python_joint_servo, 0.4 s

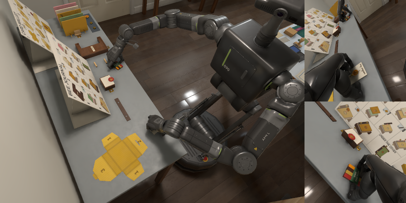R joints 7 66 -4 85 79 -54 -23, 450 -515 796, -1 0 -100, 96 26 -1, 30, tips 16 16 107, 16 78 107, 6 43 74, -10 40 66, -22 39 60. L joints 54 19 -61 89 67 -66 -25, 458 -31 797, 0 1 -100, -18 98 1, 30, tips 16 -16 107, 16 -78 107, 6 -43 74, -10 -40 66, -21 -39 60. Torso joints 269. Base. Camera 775 287 1738, -34 -42 -84, -85 52 9
right.servo_j([0.121, 1.152, -0.071, 1.486, 1.385, -0.937, -0.394])
right.gripper.move(0.030)
right.move_thumb(0.016, 0.016, 0.107)
right.move_index(0.016, 0.078, 0.107)
right.move_middle(0.006, 0.043, 0.074)
right.move_ring(-0.010, 0.040, 0.066)
right.move_little(-0.022, 0.039, 0.060)
left.servo_j([0.937, 0.340, -1.070, 1.556, 1.164, -1.159, -0.437])
left.gripper.move(0.030)
left.move_thumb(0.016, -0.016, 0.107)
left.move_index(0.016, -0.078, 0.107)
left.move_middle(0.006, -0.043, 0.074)
left.move_ring(-0.010, -0.040, 0.066)
left.move_little(-0.021, -0.039, 0.060)
torso.move(0.269)
base.move(0.000, 0.000, 0.000)

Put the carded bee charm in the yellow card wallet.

right.servo_j([0.122, 1.151, -0.074, 1.484, 1.384, -0.939, -0.394])
right.gripper.move(0.022)
right.move_thumb(0.017, 0.021, 0.107)
right.move_index(0.016, 0.073, 0.107)
right.move_little(-0.021, 0.039, 0.059)
left.servo_j([0.937, 0.340, -1.071, 1.556, 1.163, -1.160, -0.436])
left.gripper.move(0.020)
left.move_thumb(0.017, -0.023, 0.106)
left.move_index(0.016, -0.073, 0.107)
left.move_middle(0.006, -0.043, 0.075)
left.move_ring(-0.010, -0.041, 0.066)
